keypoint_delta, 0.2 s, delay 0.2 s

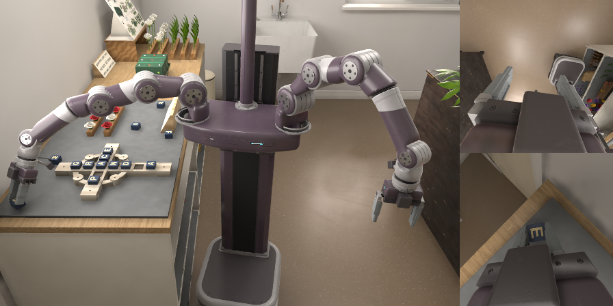R -750 875 1038, -30 85 -43, -82 0 57, 35. L 479 772 830, 0 100 0, -98 0 18, 94. Base. Camera 932, 0 55 84, 100 0 0

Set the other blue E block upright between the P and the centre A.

R555459557523500500531503474 L501500501500500499500500499 B500500500
